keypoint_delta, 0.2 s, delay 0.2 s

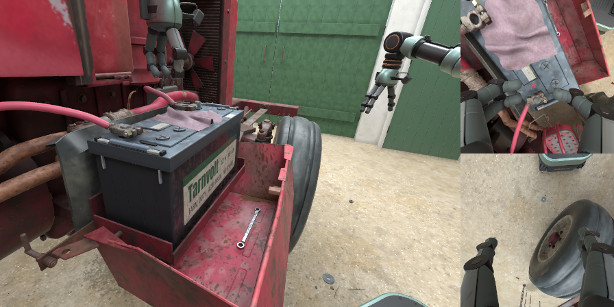R 594 168 918, 0 100 0, -92 0 -40, 126, tips 0 -75 146, 12 74 147, -12 74 147. L -124 57 494, 0 100 0, 60 0 -80, 43, tips 0 31 129, 12 -29 131, -12 -30 131. Camera 1010, 2 40 92, 100 -6 0

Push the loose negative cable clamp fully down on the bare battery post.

R500500500500500500500500500 L498454562526499542476500458t500500500i500500500m500500500
